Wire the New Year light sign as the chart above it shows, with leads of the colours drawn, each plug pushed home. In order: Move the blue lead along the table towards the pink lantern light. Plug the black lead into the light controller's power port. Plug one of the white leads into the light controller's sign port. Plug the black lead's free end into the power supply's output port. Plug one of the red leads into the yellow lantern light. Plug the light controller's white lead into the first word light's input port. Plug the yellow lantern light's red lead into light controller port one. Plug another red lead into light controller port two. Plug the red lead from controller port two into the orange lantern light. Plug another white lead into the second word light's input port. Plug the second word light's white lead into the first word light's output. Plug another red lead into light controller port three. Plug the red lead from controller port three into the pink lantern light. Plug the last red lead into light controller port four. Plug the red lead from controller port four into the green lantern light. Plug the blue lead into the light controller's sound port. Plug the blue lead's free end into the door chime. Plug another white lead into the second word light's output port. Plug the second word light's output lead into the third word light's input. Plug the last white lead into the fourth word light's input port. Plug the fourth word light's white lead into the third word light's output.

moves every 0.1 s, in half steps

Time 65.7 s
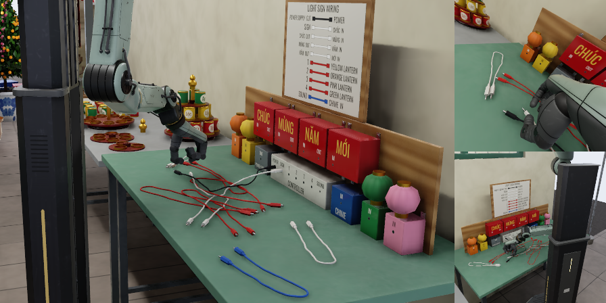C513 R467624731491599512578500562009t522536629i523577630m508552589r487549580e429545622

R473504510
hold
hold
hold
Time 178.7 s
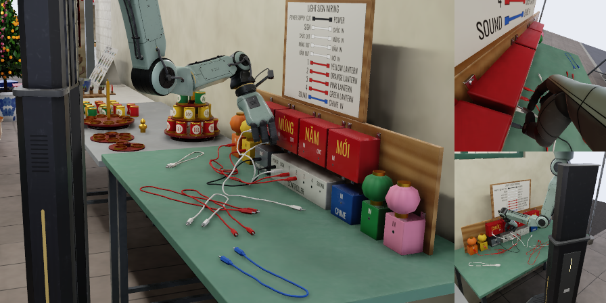C513 R533602715524594523524517405000t522543629i527565631m508554575r486552567e451546666

Rt504511495i501488491
Rt504513494i501486490
R504500501t504515492i503484488
Rt504518491i504482487
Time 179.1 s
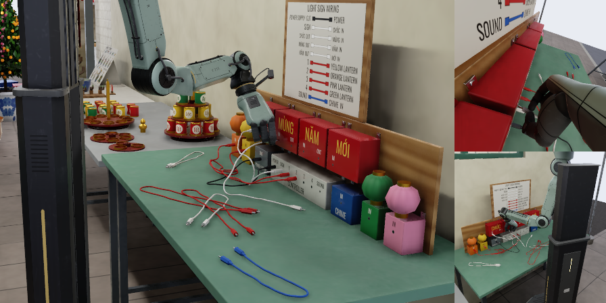C513 R533602715524594523525517405000t522543629i525565630m508554575r486552567e451546666

Rt504520490i504481486
Rt504521489i505480485
R507498503
R509498505
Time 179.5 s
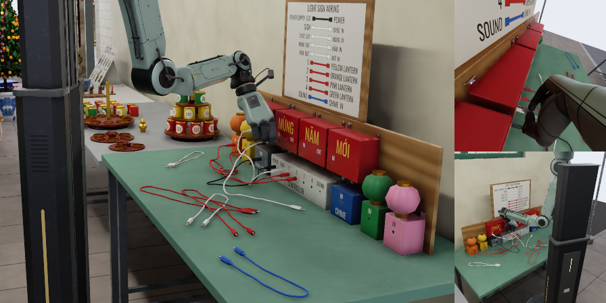C513 R533602715524594523524517405000t522543629i525565631m508554575r486552567e451546666

R511498506
R513496506
R517496508
R520498509
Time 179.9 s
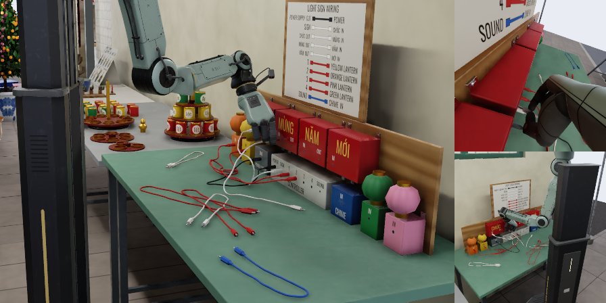C513 R533602715524594523524517404000t521544629i525565631m508554575r486552567e452546667

R522498511t504521487i504480487
R522496513
R524496513
R526496514
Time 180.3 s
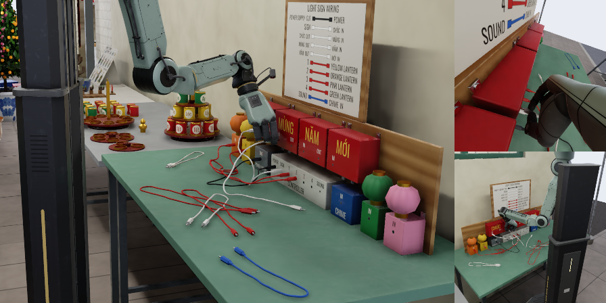C513 R535601716524594523524517404000t518545628i525566632m508554575r486552567e453545667

R527500516
R523500517
R520494513
hold
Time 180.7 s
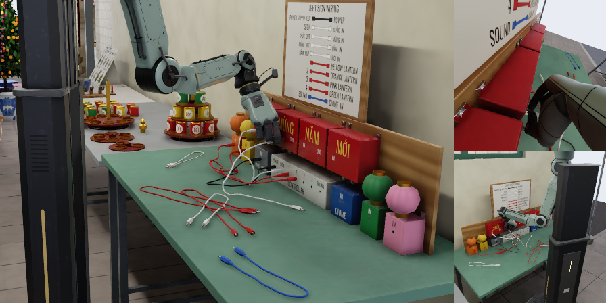C513 R536601716524594523524517404000t518545628i525567632m508554575r486552567e454545668

hold
R514498510
hold
hold
hold
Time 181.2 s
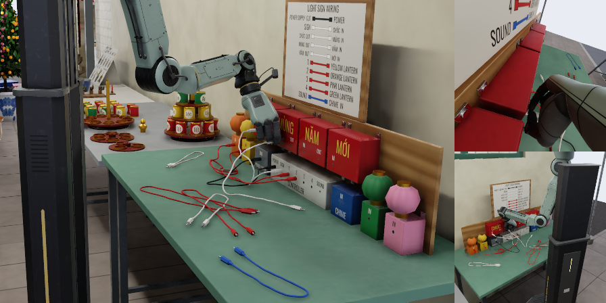C513 R536602716524594523524517404000t519545628i525567632m508554575r486552567e454545668

hold
R507498507
R501498504
R496500501
R493502497
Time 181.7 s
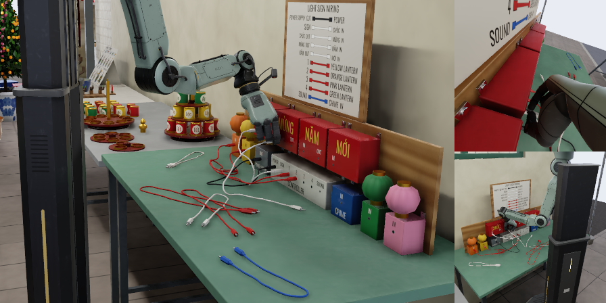C513 R536601717524594523525517405000t520545628i525566632m508554575r486552567e453545668

R493502497
Rt504516491i503483488
Rt503512493i502487491m500501499r500500499
Rt503508495i502490493
